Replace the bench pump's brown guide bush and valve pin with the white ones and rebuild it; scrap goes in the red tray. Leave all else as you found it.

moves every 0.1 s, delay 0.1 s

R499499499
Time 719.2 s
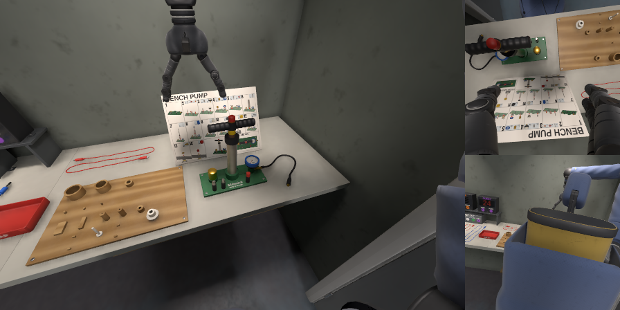C540 R472548388500600499401500487152t500408677i515590678m485590678e570447335 E493540

E509500
E533500
E567499
E599499
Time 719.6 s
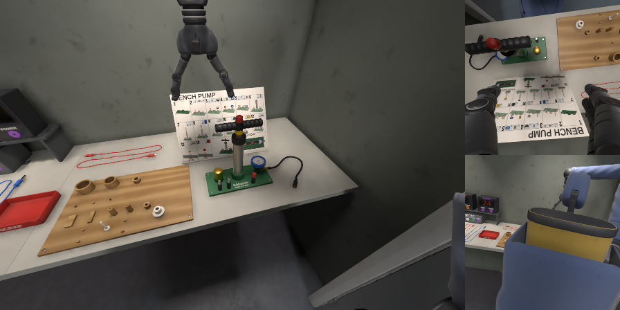C540 R491548390500600499400500499152t500408677i515590678m485590678e582447327 E500540

E621499
E629499
E621499
E597499
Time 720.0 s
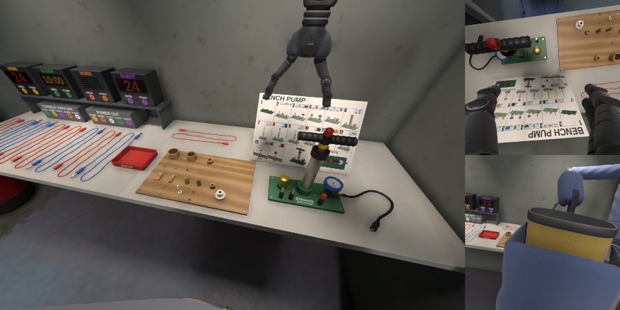C540 R573548375500600499414500550152t500408677i515590678m485590678e620447273 E531540

E562500
hold
hold
hold
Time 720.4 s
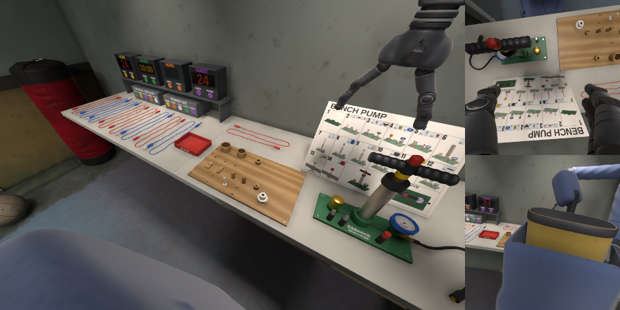C540 R602548357500600499426500567152t500408677i515590678m485590678e626447248 E543540

hold
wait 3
R498497500
R498492500e501494502
R498485500e501487502
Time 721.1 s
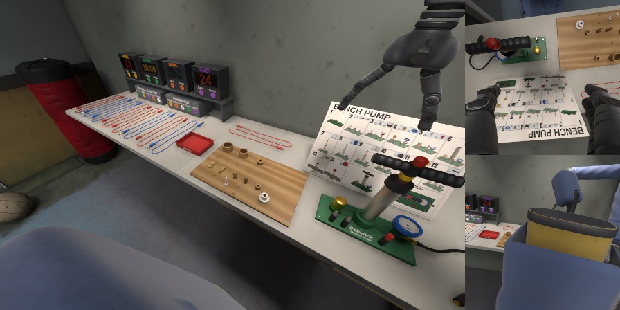C540 R602548356499600499426500568152t500408677i515590678m485590678e626446247 E543540

R498479500e501482501
R498476499e500481501
R499474499e499480501
R499477500e500481502
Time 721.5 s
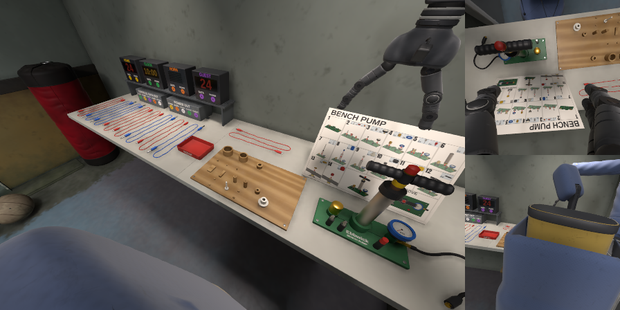C540 R602546356499600499426500568152t500408677i515590678m485590678e626446247 E543540

R498479500e501482502
R498480500e501482502
R499479500e501481502
R499478500e501481502
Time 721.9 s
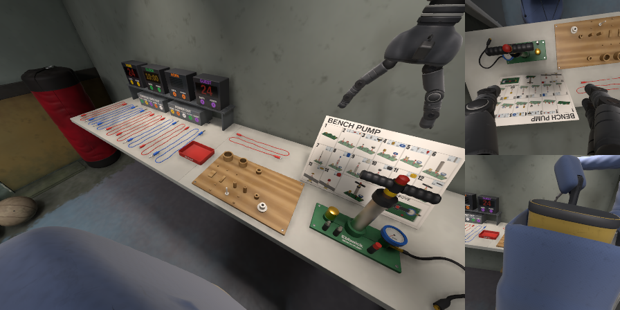C540 R602546356499600499426500568152t500408677i515590678m485590678e625445247 E543540

R498479500e501482502
R498480500e501482502
R498480500e501482502
R498480500e501482502
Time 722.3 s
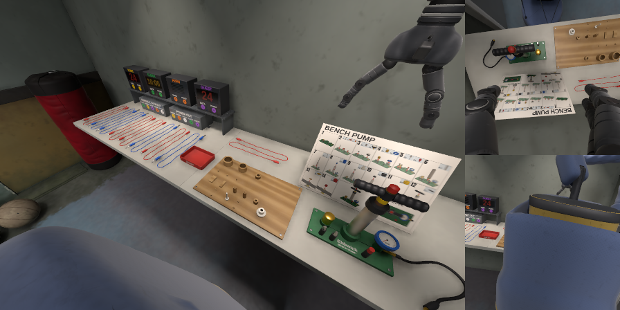C540 R602546356500600499426500568152t500408677i515590678m485590678e625445247 E543540

R498479500e501482502
R498479500e501482502
R498480500e501482502
R499480500e502482502
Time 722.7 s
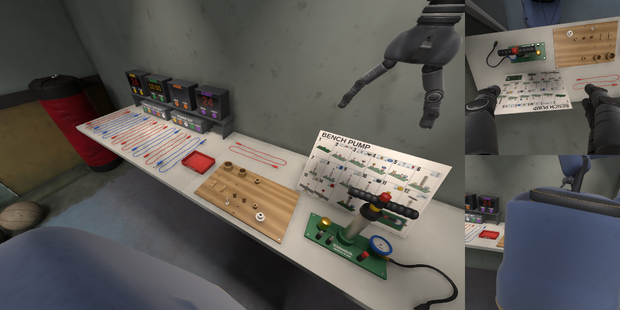C540 R602546356499600499426500568152t500408677i515590678m485590678e625445247 E543540

R499482500e503483502
R498487500e504487503
Re503494503
hold
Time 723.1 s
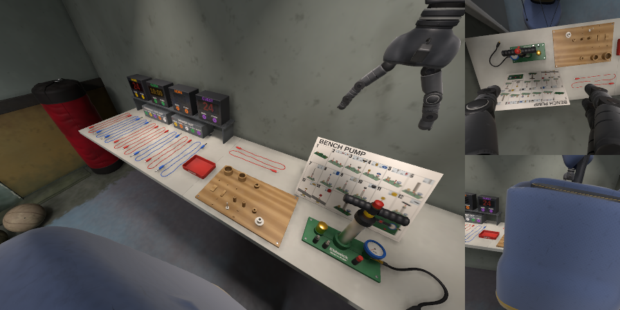C540 R602548357500600499426500568152t500408677i515590678m485590678e626447247 E543540

hold
hold
hold
R498498499
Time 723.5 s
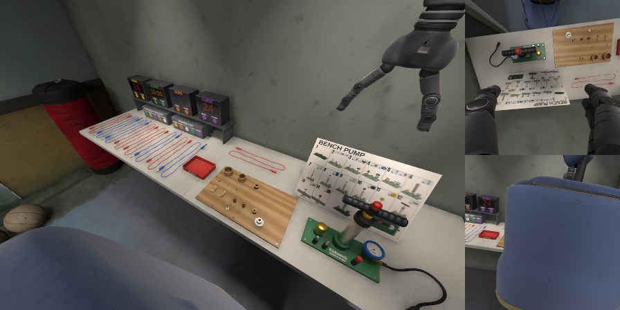C540 R602548356500600499426500568152t500408677i515590678m485590678e626447247 E543540

B500502501
B500508504
B500515507
B500521509
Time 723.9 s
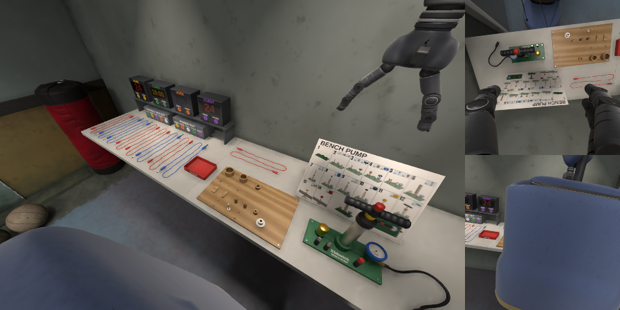C539 R602548357499600499426500568152t500408677i515590678m485590678e625447248 E543540

B500527512
B500533515
B500539518
B500544520
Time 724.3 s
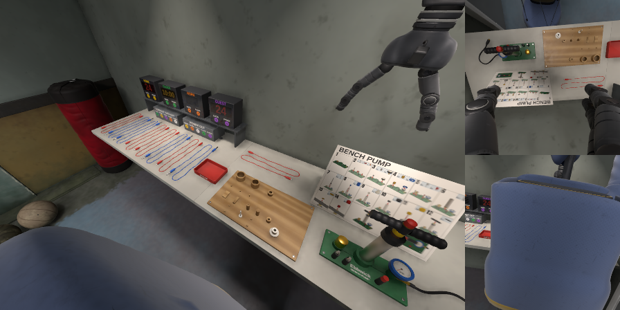C540 R602548357499600499426500568152t500408677i515590678m485590678e625447248 E543540

B499549522
B499554525
B499558527
B499562528
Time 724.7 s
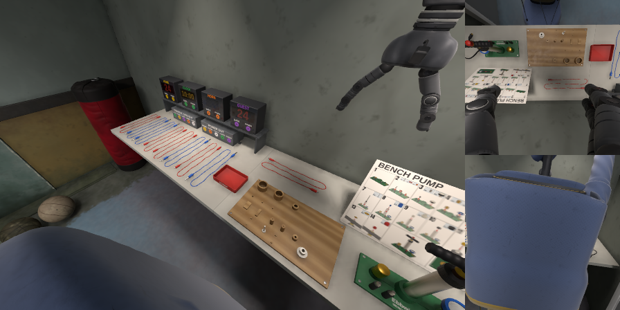C540 R602548357499600499426500568152t500408677i515590678m485590678e626447248 E543540

B499565529
B499568531
B499569532
B499571532
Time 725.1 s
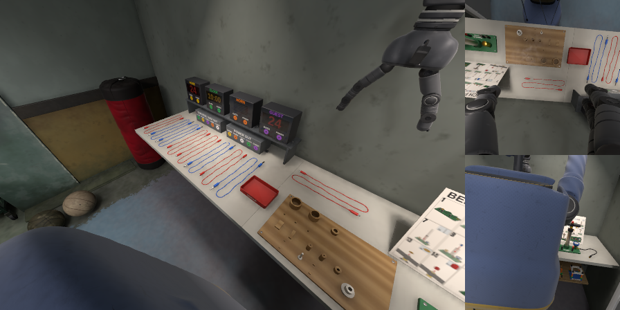C540 R602548356500600499426500568152t500408677i515590678m485590678e626447247 E543540

B499572533
B499572533
B498571533
B498570532
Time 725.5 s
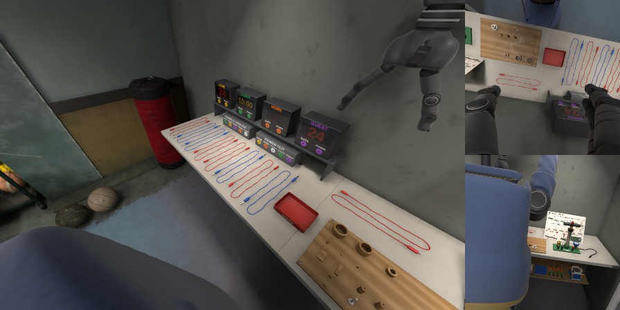C540 R602548356500600499426500568152t500408677i515590678m485590678e626447247 E543540

B499569531
B499567530
B499564529
B499561528
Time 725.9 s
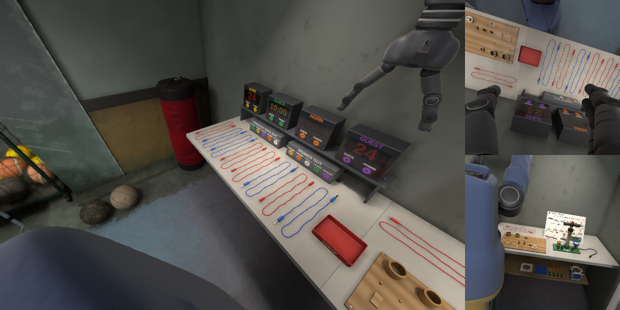C540 R602548356500600499426500568152t500408677i515590678m485590678e626447247 E543540

B499557526
B499553524
B500548522
B500542519
